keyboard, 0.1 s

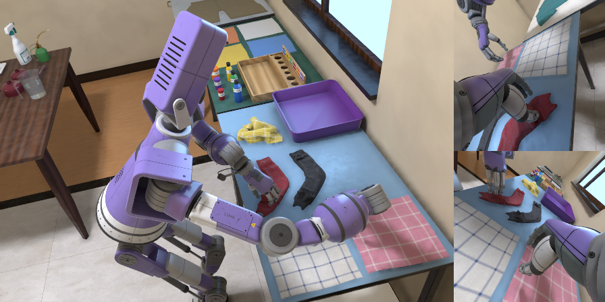R 257 1022 781, 0 100 0, -20 0 98, 48, tips 15 15 124, 21 78 126, 4 79 125, -12 79 122. L -4 1061 922, 10 99 14, -81 0 59, 39, tips 15 -20 125, 21 -74 126, 4 -75 125, -12 -76 122. Base. Camera 1876, -9 66 75, 99 13 0

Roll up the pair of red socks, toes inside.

L> a2 f3 s3 q2 l1 x3 thumb 0 2 0 index 0 -1 0 ring 0 2 0
